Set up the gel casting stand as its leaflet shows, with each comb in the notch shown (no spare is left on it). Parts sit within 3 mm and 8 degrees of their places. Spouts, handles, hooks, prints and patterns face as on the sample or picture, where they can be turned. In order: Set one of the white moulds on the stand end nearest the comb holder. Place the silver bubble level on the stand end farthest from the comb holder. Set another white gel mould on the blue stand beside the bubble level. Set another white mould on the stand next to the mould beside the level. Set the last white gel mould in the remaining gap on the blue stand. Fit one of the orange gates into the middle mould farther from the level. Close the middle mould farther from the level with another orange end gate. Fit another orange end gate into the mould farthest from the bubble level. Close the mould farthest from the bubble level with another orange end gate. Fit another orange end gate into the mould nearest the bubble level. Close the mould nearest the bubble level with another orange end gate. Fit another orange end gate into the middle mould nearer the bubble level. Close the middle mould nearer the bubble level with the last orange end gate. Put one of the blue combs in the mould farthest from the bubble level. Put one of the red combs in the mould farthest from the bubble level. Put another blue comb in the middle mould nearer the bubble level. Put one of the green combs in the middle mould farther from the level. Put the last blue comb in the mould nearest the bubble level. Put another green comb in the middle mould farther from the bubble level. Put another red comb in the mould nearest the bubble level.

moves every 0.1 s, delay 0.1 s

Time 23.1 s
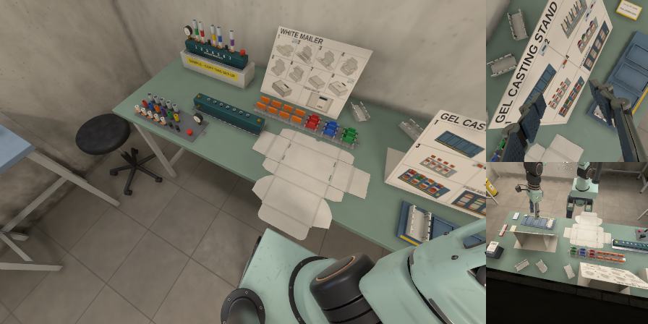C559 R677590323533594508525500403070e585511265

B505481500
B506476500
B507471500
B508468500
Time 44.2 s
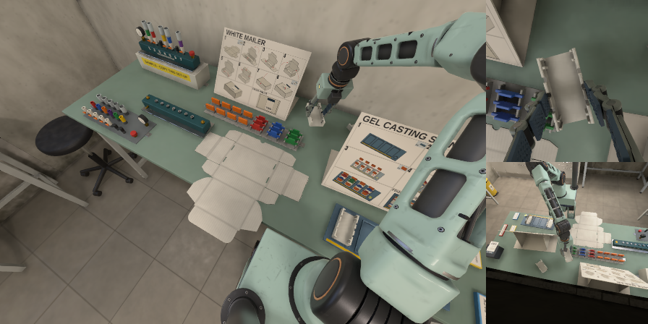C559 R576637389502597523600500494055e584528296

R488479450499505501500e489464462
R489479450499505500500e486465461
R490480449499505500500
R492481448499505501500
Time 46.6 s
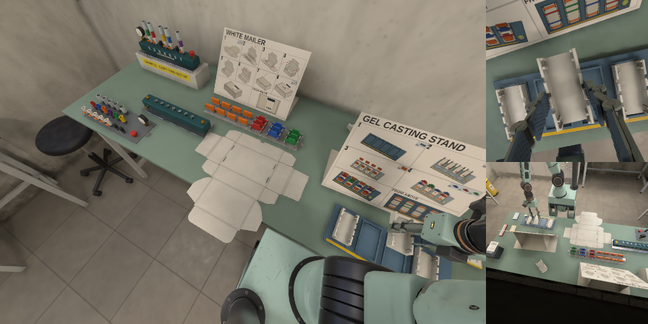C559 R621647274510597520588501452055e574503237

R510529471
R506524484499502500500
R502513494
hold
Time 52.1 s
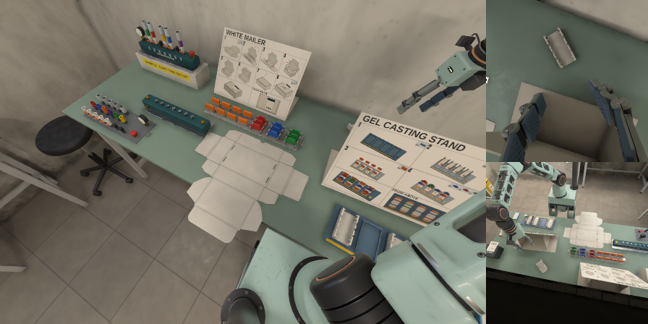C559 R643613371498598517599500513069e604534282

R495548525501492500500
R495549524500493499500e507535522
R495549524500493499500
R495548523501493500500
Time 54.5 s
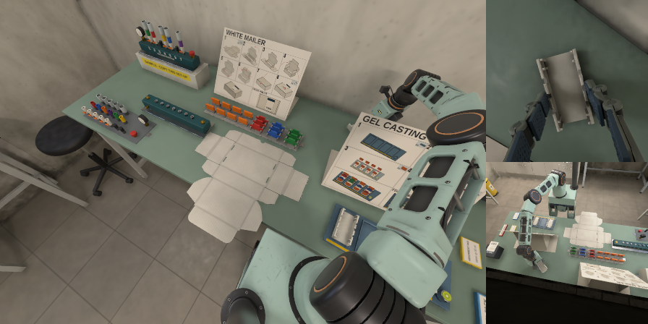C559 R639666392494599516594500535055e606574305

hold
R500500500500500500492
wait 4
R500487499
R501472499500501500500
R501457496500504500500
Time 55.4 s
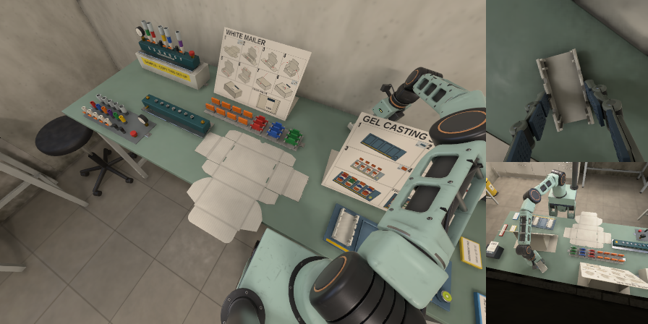C559 R639662392494599516594500534055e606572304

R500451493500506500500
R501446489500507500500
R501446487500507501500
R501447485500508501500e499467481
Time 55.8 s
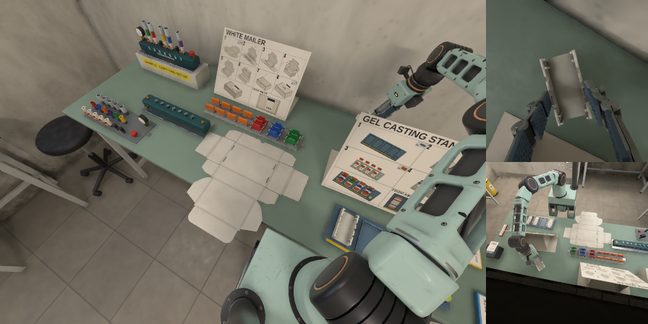C559 R639641389496598517597499526048e606557300

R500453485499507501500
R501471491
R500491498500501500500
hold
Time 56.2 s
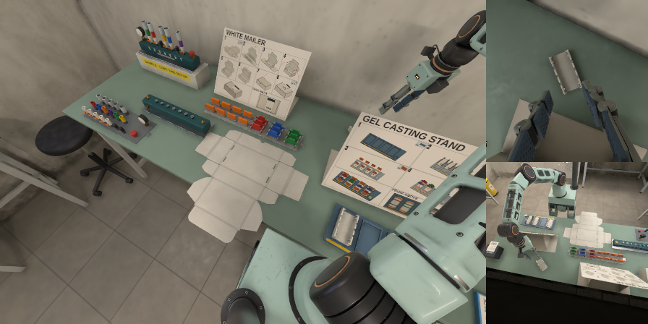C559 R640624384497598517598500518048e605545293

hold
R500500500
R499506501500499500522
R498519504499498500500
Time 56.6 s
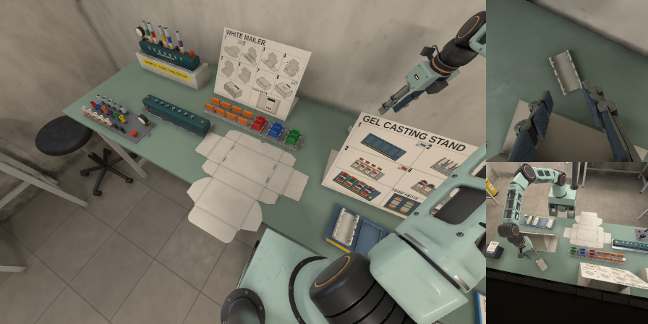C559 R639625384497598517598500518048e605545293

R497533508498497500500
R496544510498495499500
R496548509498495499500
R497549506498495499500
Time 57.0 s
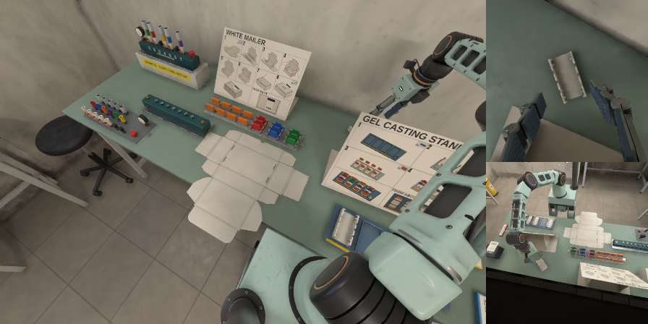C559 R638640387497599514597500524070e605552298

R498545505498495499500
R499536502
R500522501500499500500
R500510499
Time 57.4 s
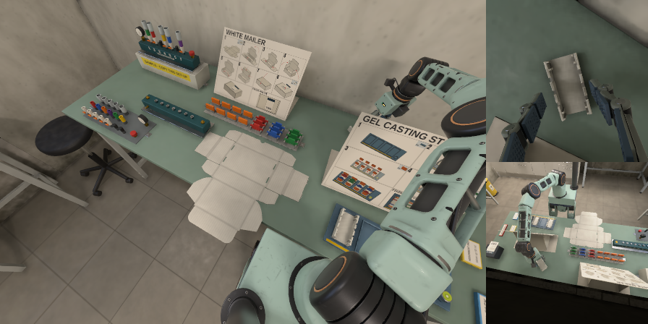C559 R637658389496599512596500529070e605565304

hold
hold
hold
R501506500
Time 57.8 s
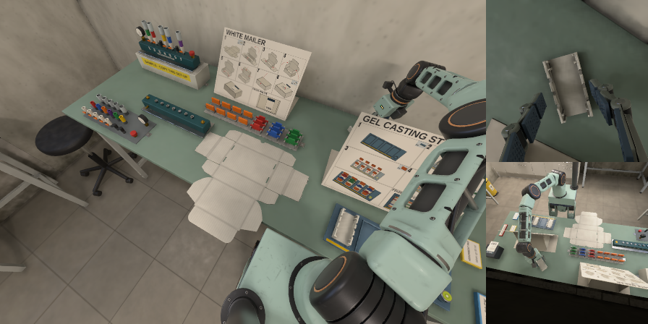C559 R637659389496599512596500529070e606566304

R502512500
R501515501
R500515501
R500511500
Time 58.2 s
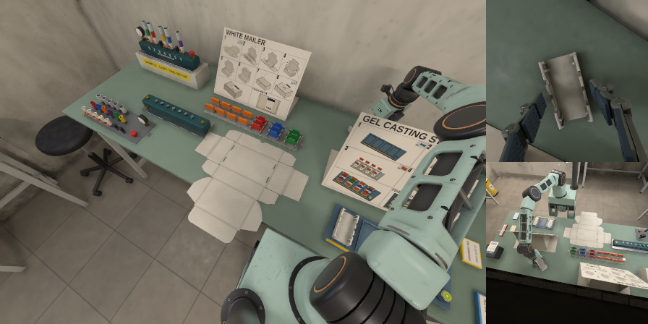C559 R638664389496599512596500529070e606568304

R500505500
hold
hold
hold
R500500500500500500478
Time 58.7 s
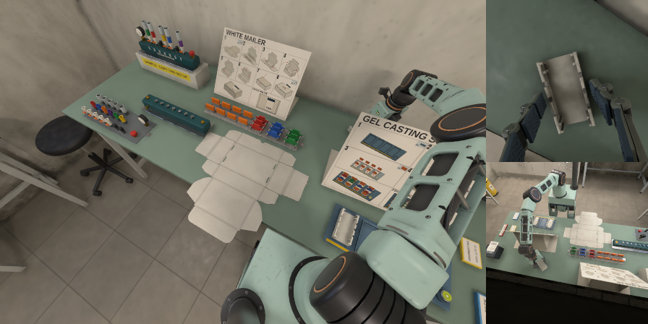C559 R638666389496599512596500529070e606570305

hold
hold
hold
hold
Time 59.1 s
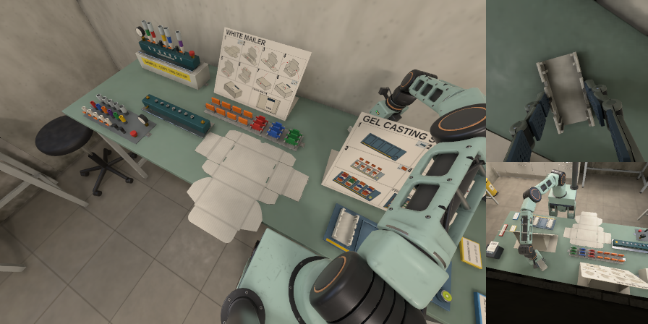C559 R638666389496599512596500529055e606570305

hold
R500500500500500500492
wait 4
R501487499
R501472497500501500500
R502457494500503500500e502474489
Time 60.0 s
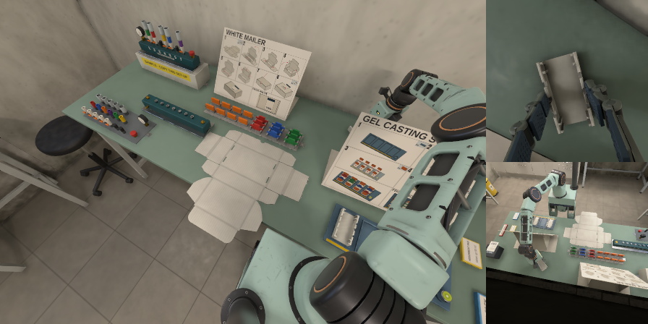C559 R638665389496599512596500529055e606569304

R503450491500505500500
R504447490500507500500
R504447490499507500500
R504447490499507500500
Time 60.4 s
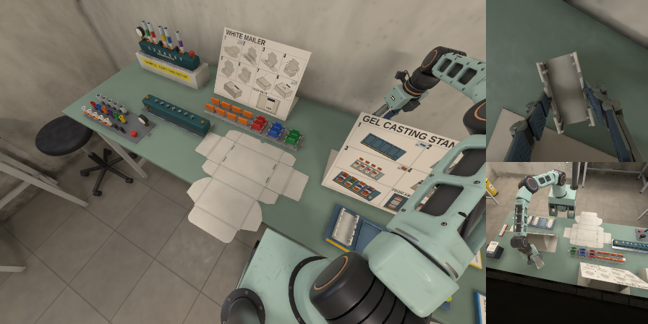C559 R639644386498599513597499522055e606555299

R504448490500507501500
R504449489500507501500
R504447487500507500500
R502449483500507500500
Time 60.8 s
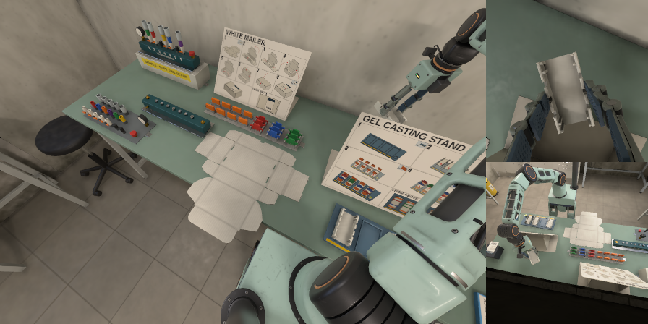C559 R641618380499599513599500511055e602541292

R500451479500507500500e495475482
R498454474499507500500
R495458468499506501500
R492465462500506501500
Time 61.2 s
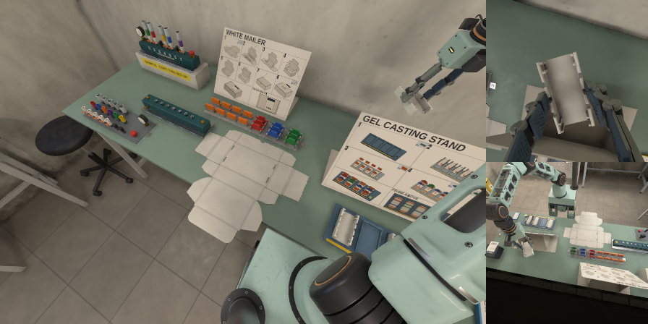C559 R640597370501599512600499500055e598528282

R491471457500507500500
R488479452499507500500
R485488450499507501500
R484497448500507501500
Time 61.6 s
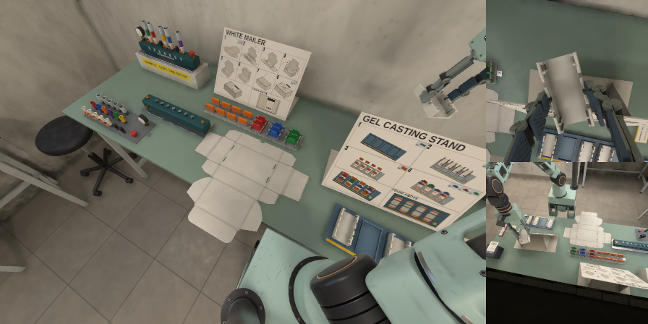C559 R636587354502599513600499491055e592516269

R485503448500507501500
R486510450499507501500
R487517452499507501500
R489524454499507501500
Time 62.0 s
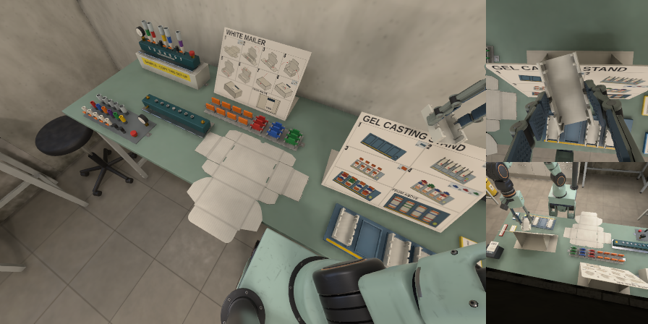C559 R629589329503599513598500479055e572502251

R490529457499506500500
R492535460499506500500
R493538464499507500500
R495541467499507500500
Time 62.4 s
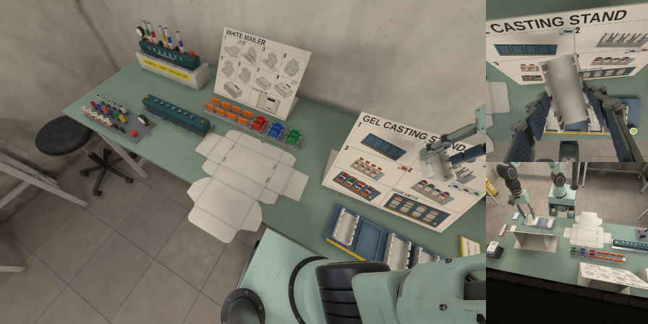C559 R625603311504599512595500470055e562499247

R496543470500507500500e505501494
R496544471500507500500
R496545472500507500500
R497544474499506500500
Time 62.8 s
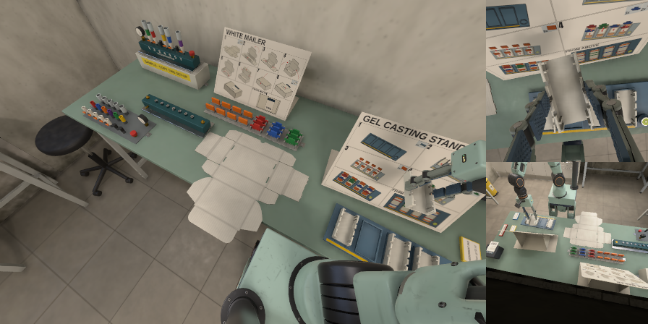C559 R623623298505599512592500460055e567500245

R497546474499507500500
R497547475500507500500
R497545478500506500500
R497537484499504500500
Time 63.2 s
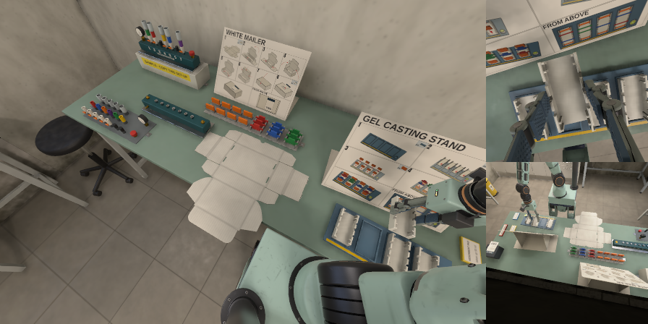C559 R622641288506599511588500452055e576503245

R498527491499503500500
R499513496
hold
hold
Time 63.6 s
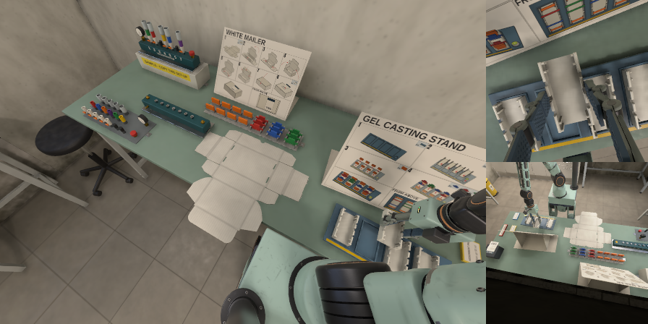C559 R621653283506599510585500448055e585507247

hold
B499501500
B492505500
R500500500 B481513500
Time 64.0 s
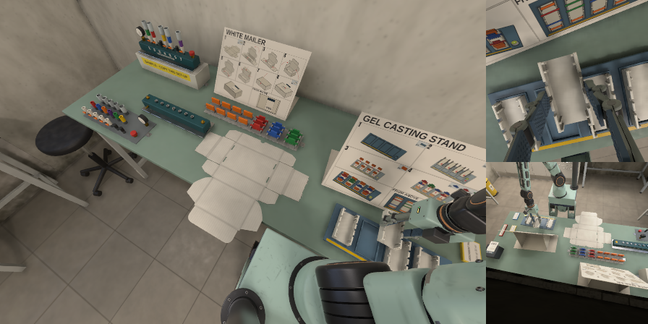C559 R621653283506599510585500448055e585507247

B471519500
B469521500
B477515500
hold
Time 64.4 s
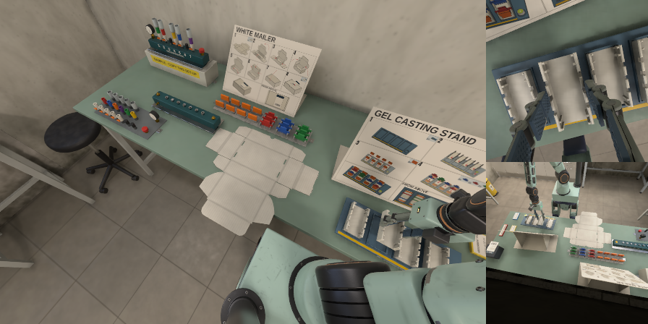C559 R622653283507599510585500448055e587507248

hold
hold
hold
hold
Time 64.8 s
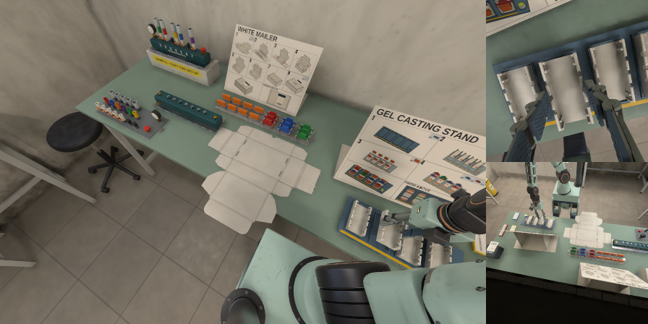C559 R621653283506599510585500448055e585507247

hold
hold
R499503501502500499500
R499507501503500498500
R499508500503500498500
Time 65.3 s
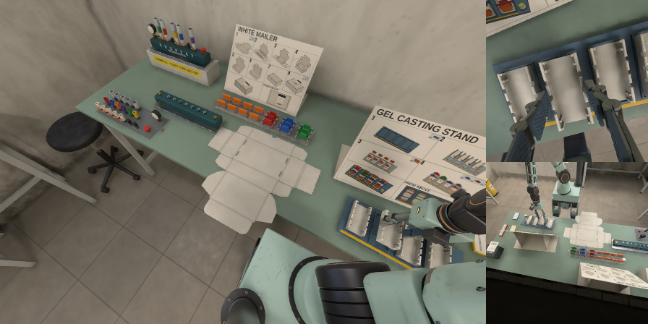C559 R621653283507599511585500448055e585507247

R500508500
R500508500
R500508500
R500507500
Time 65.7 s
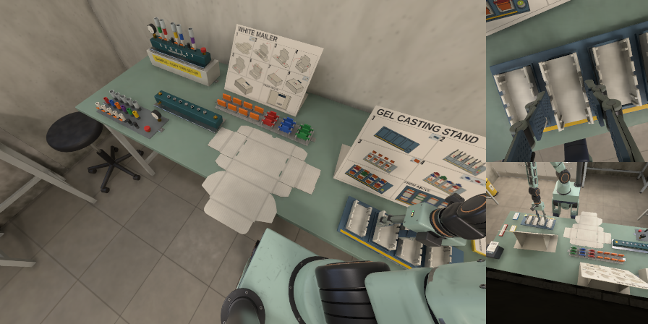C559 R621657283508599514585500448055e588509248

R500508500
R500508500
R500507500
R500504500
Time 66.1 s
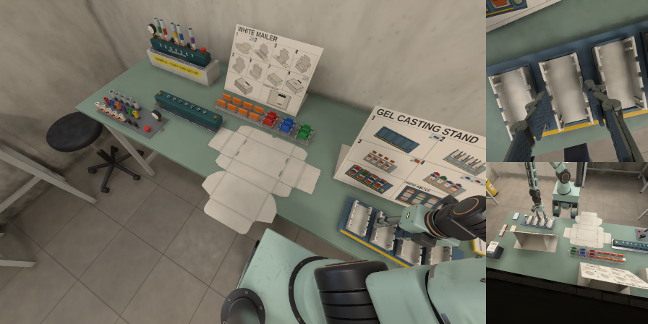C559 R621661283508599514585500448055e591511250

hold
R500502500
hold
R500500500
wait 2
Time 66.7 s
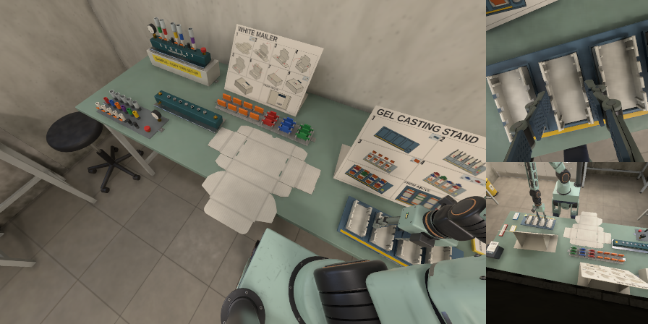C559 R621661283508599514585500448055e591511251

hold
R500500500500500500510
R500500500500500500509
hold
hold
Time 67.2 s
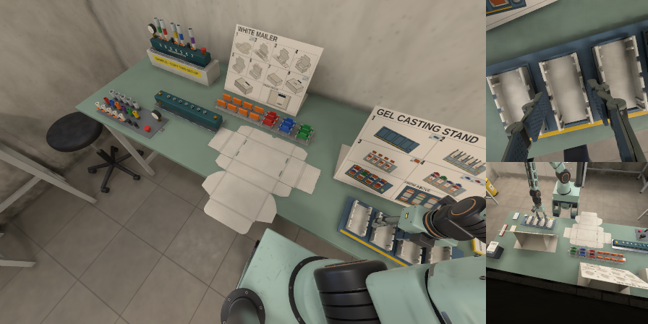C559 R621661283509599514585500448064e591511251

hold
R499491501
R497480504500499500500
R485479515499493500500
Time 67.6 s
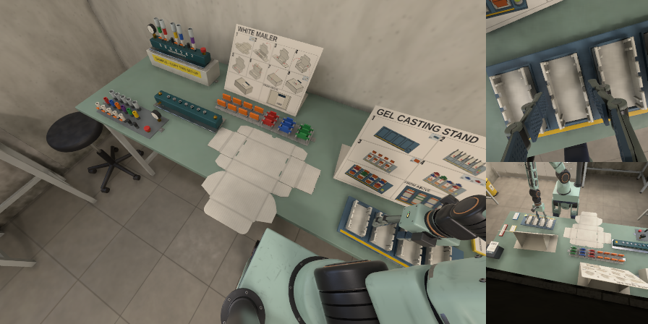C559 R621659284509599514585500448064e590510250

R472485528498486500460
R464492536498482500500
R461497538498481500500
R461500538498482500500
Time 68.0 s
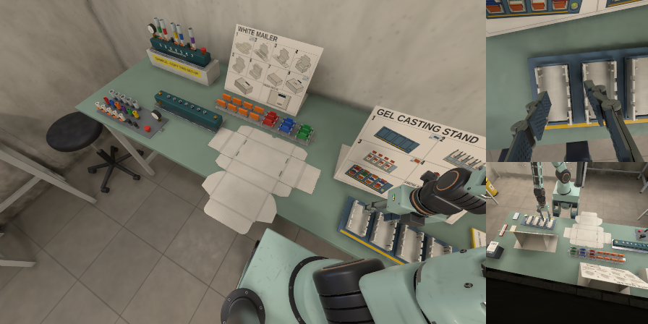C559 R608653296506599512594498467048e581506253

R462501538498481500500
R463501540499481500500
R465501541499481500500
R468500543498481500500
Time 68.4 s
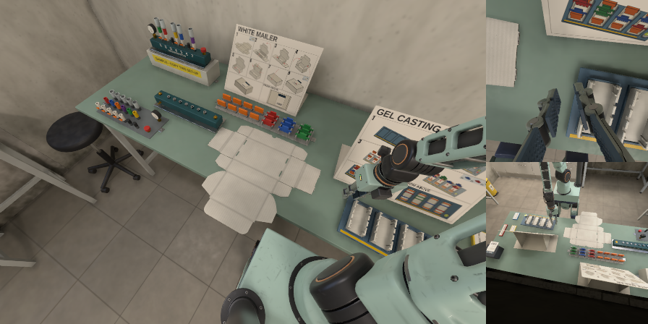C559 R590653316504599511600496498024e576507267

R471500544498482500500
R474501546499482500500
R476501549499481500500
R480501550498481500500
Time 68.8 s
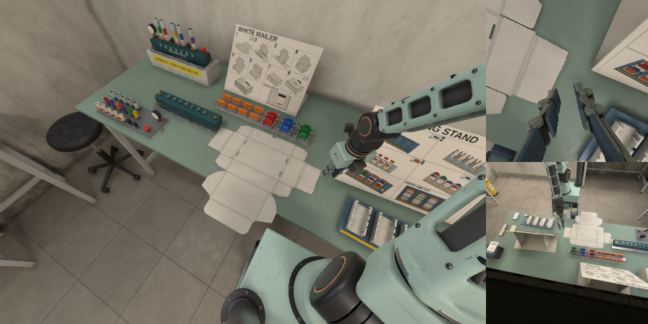C559 R578653336502600508596496526024e576512280

R483500550498482500500e511521528
R486500552499481500500
R489501553499481500500
R489501553499482500500
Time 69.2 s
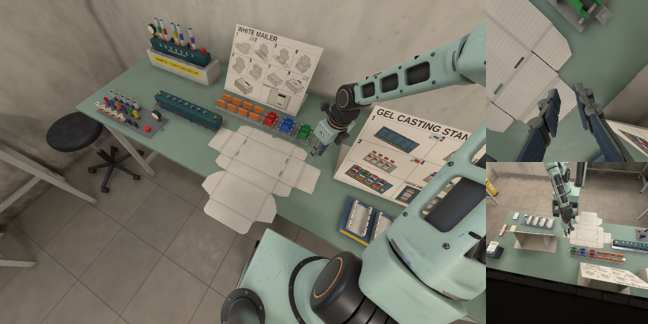C559 R572653356500600505587497550024e580520289

R490501553499482500500
R490500554499481499500
R490500554499481499500
R490501553500482499500
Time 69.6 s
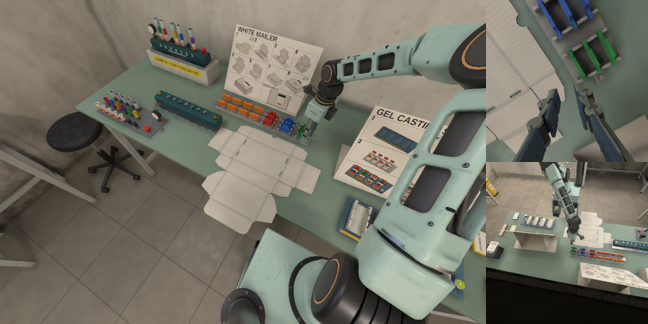C559 R567653382500600501567500574024e581538308

R491501553500482500500
R492500545500486500500
R494500534500492499500
R497499520
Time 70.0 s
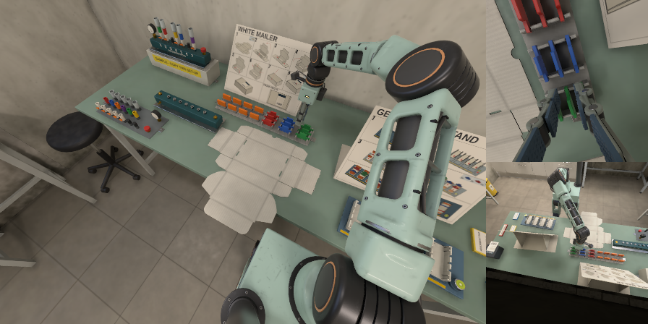C559 R564653401500600499550501586024e575554320

hold
R501499501502500500500
hold
hold
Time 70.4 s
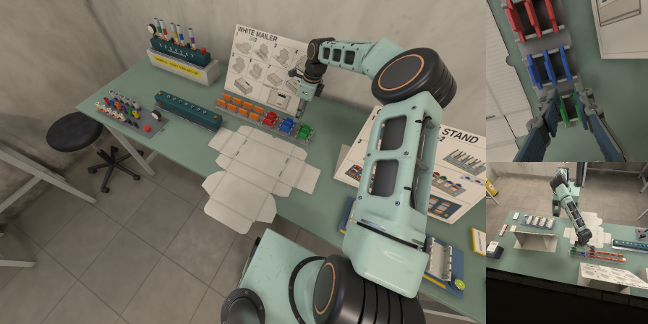C559 R563653403500600500550500587024e574555321

R500500500500500500500
B497504500
B490512500
R499500500 B484520500
B480524500
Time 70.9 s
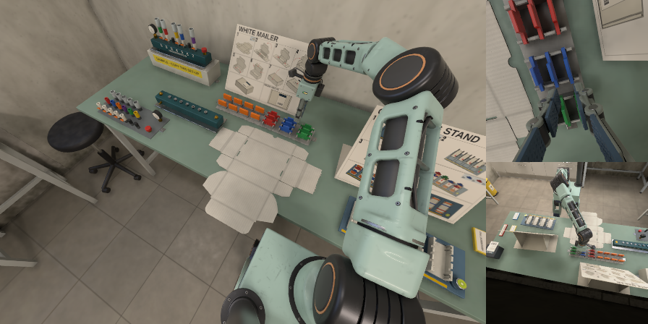C559 R563653403500600500550500587024e573555320

B482522500
B486517500
hold
B499503500
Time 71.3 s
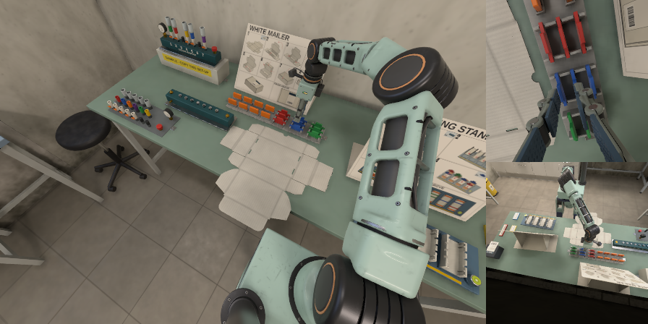C559 R564653403500600500550500587024e574555320

B501504500
B501508500
B500512500
B500516500
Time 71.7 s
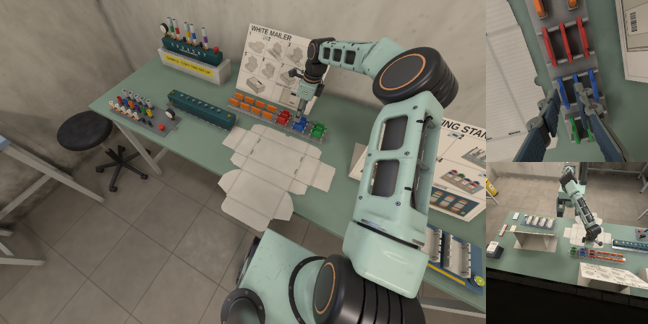C559 R563653403500600500550500587024e573555321

B500520499
B500524500
B499527500
R500500500 B499529500
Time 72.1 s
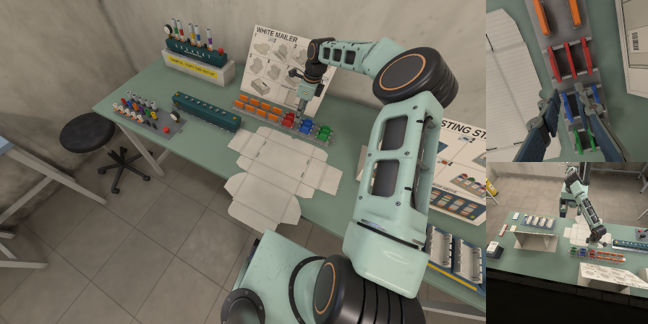C559 R563653403500600500550500587024e574555320

B500531500
B500533500
B500535500
B500536500
